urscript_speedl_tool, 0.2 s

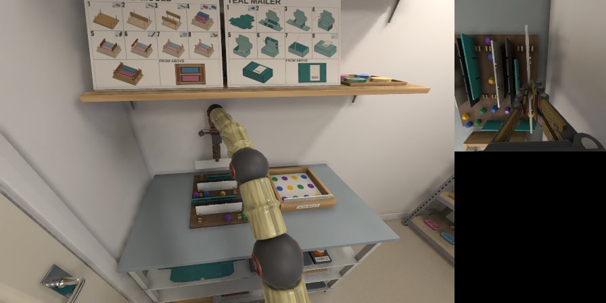R -59 552 747, -1 100 -1, -15 1 99, 8. Base. Camera 706, 0 56 83, 100 0 0

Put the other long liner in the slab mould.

speedl(in_tool([-0.153, -0.077, -0.064, -0.01, -0.02, -0.96]), a=5)
rq_move(255)
set_base([0.000, 0.000, 0.00])
